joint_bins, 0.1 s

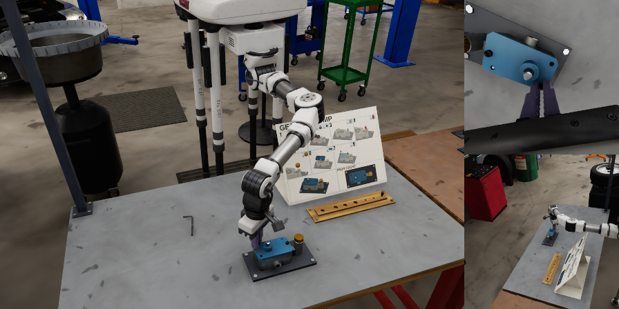R joints -4 93 103 65 82 80 90, 807 -296 80, -1 1 -100, 49 -87 -1, 8. Torso joints 674. Base. Camera 1452 -618 872, -78 31 -55, 39 92 -3

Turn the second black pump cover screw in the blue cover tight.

128 128 128 128 129 128 149 0 128 128 128 128
